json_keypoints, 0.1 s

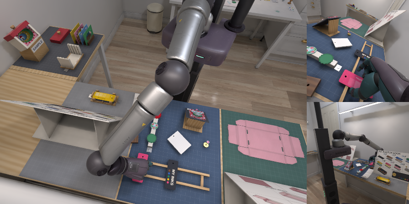R 573 63 900, -25 -6 -97, -33 95 2, 35, tips 15 13 125, 15 81 126, 6 44 74, -10 40 66, -21 39 59. Base. Camera 712 165 1644, -50 -24 -83, -49 87 4
{"arm": {"points": [603.4, 70.2, 1015.6, 582.3, 36.9, 899.0, 564.5, 88.5, 900.3], "thumb": [14.8, 12.9, 124.7], "index": [15.0, 81.3, 125.7], "middle": [6.2, 43.8, 74.0], "ring": [-10.1, 40.0, 66.0], "little": [-21.2, 39.4, 59.4]}, "base": [0.0, 0.0, 0.000]}

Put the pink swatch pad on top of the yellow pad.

{"arm": {"points": [603.5, 69.4, 999.7, 582.5, 36.3, 883.1, 564.8, 87.9, 884.4], "thumb": [14.7, 13.0, 124.7], "index": [15.0, 82.0, 125.7], "middle": [6.3, 43.8, 74.2], "ring": [-10.2, 39.9, 66.0], "little": [-20.9, 39.5, 59.4]}, "base": [-0.1, -0.1, 0.000]}
